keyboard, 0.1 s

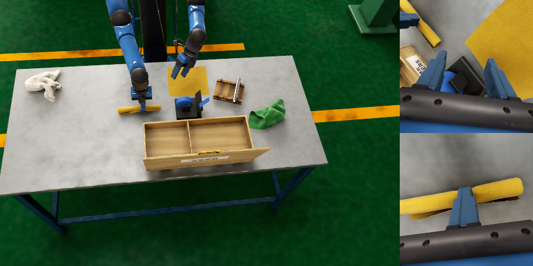R -173 1417 924, 0 100 0, 99 0 11, 0. L -3 1336 1052, -36 88 -30, 68 47 57, 60. Base. Camera 2312, 7 88 48, 100 -8 0

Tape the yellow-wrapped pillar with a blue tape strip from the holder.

R> f1
